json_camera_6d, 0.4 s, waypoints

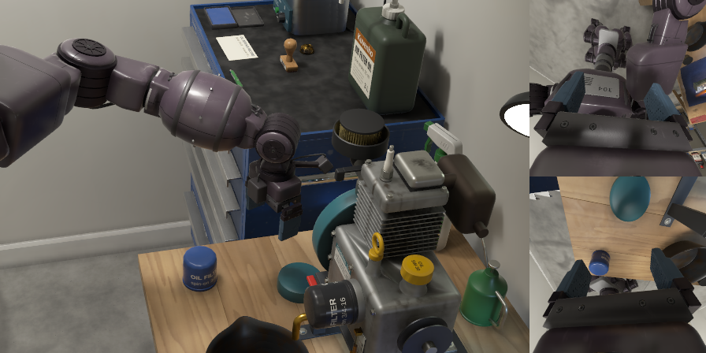R 13 73 1451, -6 80 59, 57 51 -64, 94. L -467 -317 1140, -5 80 60, 87 34 -37, 94. Camera 1907, 5 -80 -60
{"right": {"position": [0.013, 0.073, 1.451], "rotation": [0.818, -0.301, 0.490, 0.572, 0.512, -0.640], "gripper": 0.094}, "left": {"position": [-0.467, -0.317, 1.140], "rotation": [0.498, -0.500, 0.709, 0.866, 0.336, -0.371], "gripper": 0.094}}

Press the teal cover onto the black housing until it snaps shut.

{"right": {"position": [0.051, 0.180, 1.510], "rotation": [0.819, -0.304, 0.487, 0.572, 0.512, -0.641], "gripper": 0.094}, "left": {"position": [-0.467, -0.317, 1.140], "rotation": [0.498, -0.500, 0.709, 0.866, 0.336, -0.371], "gripper": 0.094}}
